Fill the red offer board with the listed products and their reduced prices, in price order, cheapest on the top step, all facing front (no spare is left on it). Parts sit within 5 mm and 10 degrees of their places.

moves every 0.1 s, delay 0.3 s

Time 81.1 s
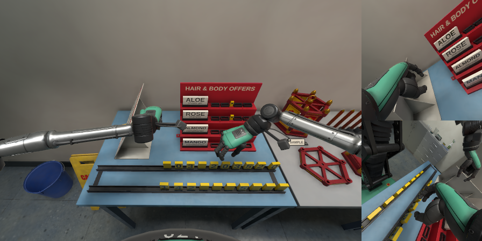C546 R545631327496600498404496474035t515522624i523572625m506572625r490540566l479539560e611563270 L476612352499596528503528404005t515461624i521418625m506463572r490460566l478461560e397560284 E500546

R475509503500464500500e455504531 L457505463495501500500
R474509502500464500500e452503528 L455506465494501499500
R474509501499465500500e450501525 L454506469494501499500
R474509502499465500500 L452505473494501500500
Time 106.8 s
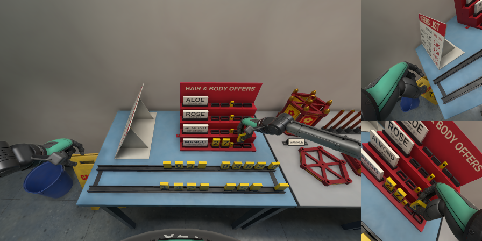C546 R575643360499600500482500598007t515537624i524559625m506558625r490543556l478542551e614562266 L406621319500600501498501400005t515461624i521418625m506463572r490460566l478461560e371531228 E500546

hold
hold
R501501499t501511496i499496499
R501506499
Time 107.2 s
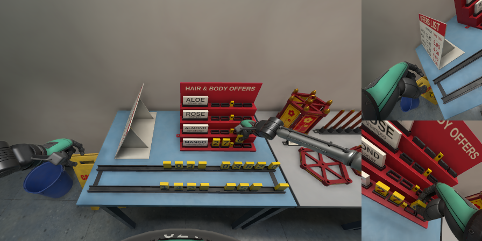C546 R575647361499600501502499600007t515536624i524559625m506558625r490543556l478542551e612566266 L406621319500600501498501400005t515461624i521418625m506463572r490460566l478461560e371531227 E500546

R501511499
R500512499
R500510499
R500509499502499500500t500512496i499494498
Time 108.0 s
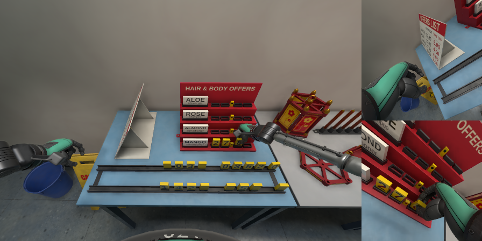C546 R575653361500600503501497600007t515536624i524558625m506557625r490543556l478542551e610569267 L406621319500600501498501400005t515461624i521418625m506463572r490460566l478461560e371531227 E500546

hold
Rt501514495
hold
Rt500510497i499496499m500495498
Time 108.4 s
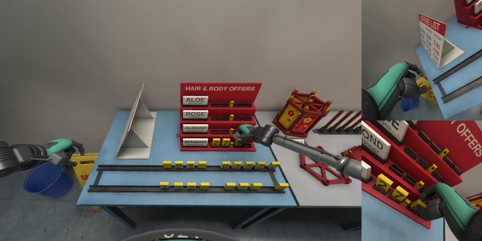C546 R575653361502600506500494600007t515536624i524558625m506557625r490543556l478542551e610570266 L406621319500600501498501400005t515461624i521418625m506463572r490460566l478461560e371531228 E500546

Rt500503499i500499499m500498499
Rt500499500i500501500m500501500
R500506499t500499500m500502500
Rt500499500i500502500m500503500
R500506499t500498500i500503500m500504501
Rt500495500i500506500m500509501r500499501l500499501
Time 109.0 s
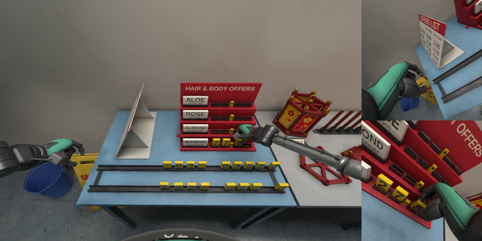C546 R575653361502600506500494600010t515534624i524559625m506557624r490543556l478542551e610570266 L406621319500600501498501400005t515461624i521418625m506463572r490460566l478461560e371531228 E500546

Rt500491500i500508501m500514502r500499502
Rm501516502r500498506l500499504
Rt500496500i500506501m501517503r500499504l501499504
Rt500499500i500506501m501517504r500499503l501499506
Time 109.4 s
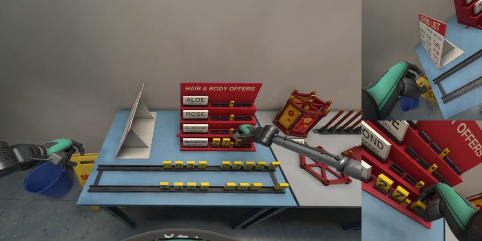C546 R575654361502600506500494600017t515529624i523564625m506559622r490542557l478541551e610570266 L406620319500600501498501400005t515461624i521418625m506463572r490460566l478461560e371531228 E500546

Rm501518504r500498504
R500503503i501505500m501518505l500499504
R500499504m501519505l500500502
R500493504i501504500m501520505r500500502
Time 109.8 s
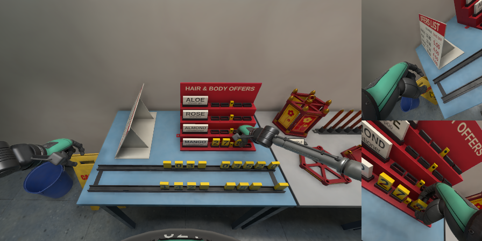C546 R575654361502600506500494600026t515525624i523567625m506563622r490540562l479539557e610570266 L406620319500600501498501400005t515461624i521418625m506463572r490460566l478461560e371531228 E500546

R500484503m501519505r500501501
R500479501499499501500r500501501
R502480499499495501500i500498500r500501501
R504488494497489500500m500491499
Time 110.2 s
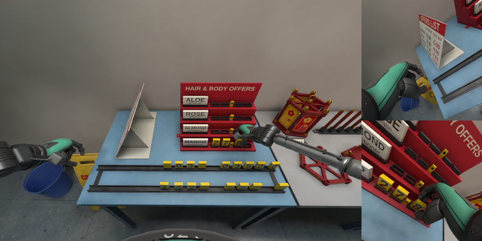C546 R575652360502600505500495600032t515525624i524571625m506571625r490539565l478539559e611569266 L406620319500600501498501400005t515461624i521418625m506463572r490460566l478461560e371531228 E500546

R507494487495478499500m499486498
R510498481493470499500e511475500
R512499480494467498500m500493498e509477500
R512499482495467498500
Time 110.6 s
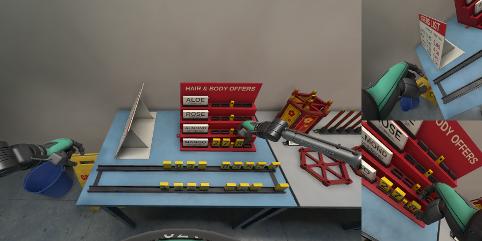C546 R576645357502600501483499599033t515525624i524570625m507576627r490540566l478539559e615562264 L406621319500600501498501400005t515461624i521418625m506463572r490460566l478461560e371531227 E500546

R511500481495467498500
R510500479495465498500
R511499478496463497500
R511499478497462497500
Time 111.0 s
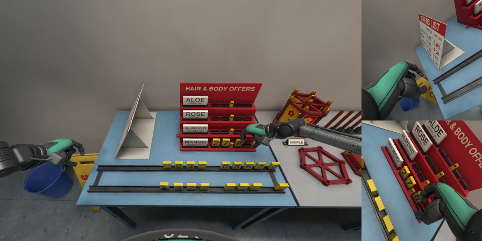C546 R581645349506600495441507580030t515525624i524569625m507569625r490540566l478539559e618556263 L406621319500600501498501400005t515461624i521418625m506463572r490460566l478461560e371531228 E500546

R512500477498463497500
R512500477498463497500
R512500477499463498500
R512499477499463499500
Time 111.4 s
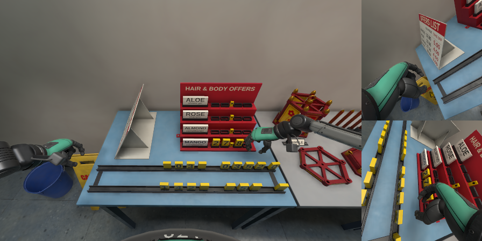C546 R586645340512599496409513539030t515525624i524569625m507569625r490540566l478539559e618557262 L406621319500600501498501400005t515461624i521418625m506463572r490460566l478461560e371531228 E500546

R513500477499463499500e499498504
R513500477499463500500e499497504
R513500478499463501500
R513500477499463501500
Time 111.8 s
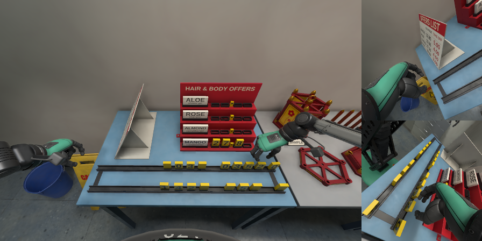C546 R590645331514599501401514494030t515525624i524569625m507569625r490540566l478539559e618557262 L406621319500600501498501400005t515461624i521418625m506463572r490460566l478461560e371531228 E500546

R513500478498463501500
R514500478497463502500
R514500478496463502500
R514500478496463502500
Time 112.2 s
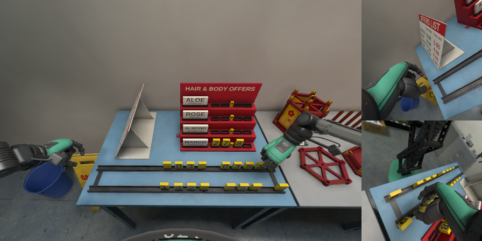C546 R595645322510599507417513445030t515525624i524569625m507569625r490540566l478539559e618556263 L406621319500600501498501400005t515461624i521418625m506463572r490460566l478461560e371531228 E500546

R513500479495463501500
R513500479495464501500e501496501
R511505482495469501500
R509511486496476500500
